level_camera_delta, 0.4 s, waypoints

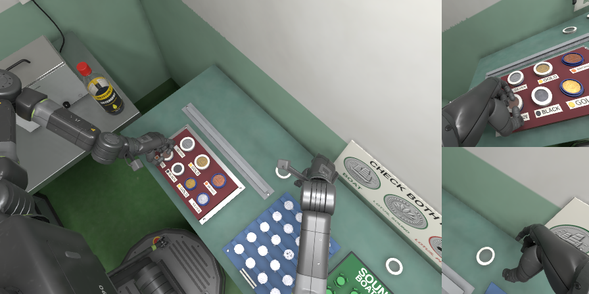R 175 828 266, -18 97 16, 65 0 76, 48, tips 15 4 124, 15 90 124, 6 43 74, -10 40 66, -21 39 59. L -266 895 355, 20 97 -15, -65 2 -76, 5, tips 18 -32 102, 19 -60 103, 6 -43 69, -10 -40 61, -21 -39 56. Base. Camera 911, -8 92 39, 100 9 0

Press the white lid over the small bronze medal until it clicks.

R474512518500500500500t500500500i500500500m500500499r500500500l500500500 L501485505499499501519t497513505i497482504m500500505r500500503l500500503 B500500500
